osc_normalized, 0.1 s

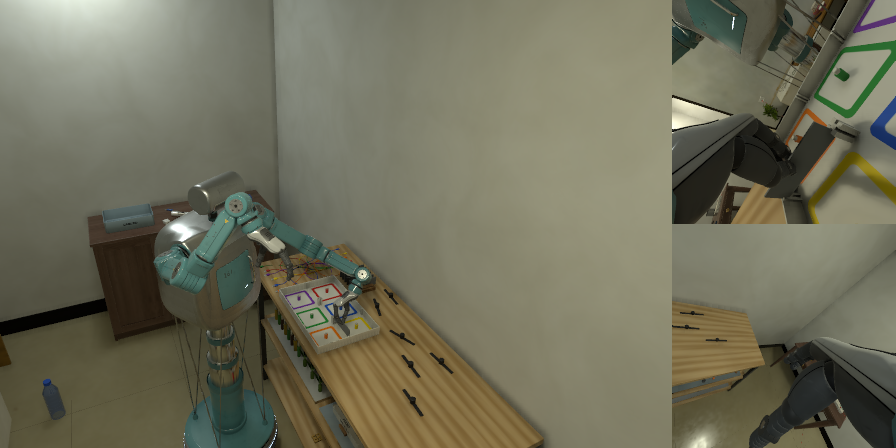R 505 -258 638, 0 0 -100, 100 0 0, 96, tips 15 -12 123, 21 106 124, 4 106 125. L 485 258 72, 21 -29 -93, 58 81 -12, 0, tips 15 -41 123, 21 -52 125, 3 -53 124. Base. Camera 1213 -1214 1406, -41 79 -46, 88 48 3

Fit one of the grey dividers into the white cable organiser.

[0.000, 0.000, 0.000, 0.000, 0.000, 0.000, -1.00, 0.000, 0.000, 0.000, 0.000, 0.000, 0.000, 0.000, 0.000, 0.000, 0.000, 0.000, -0.031, 0.000, 0.000, 0.000, 1.00, 0.000, 0.000, 0.000, 0.000, 0.000, 0.000, 0.000, 0.000, 0.000, 0.000, 0.000, 0.000]
